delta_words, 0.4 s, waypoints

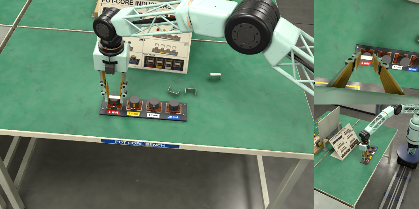R -125 1008 987, 0 100 0, 100 0 -7, 45. Base. Camera 1065, 3 73 68, 100 -5 0

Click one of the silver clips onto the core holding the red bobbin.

R down 2 close 14 B500500500
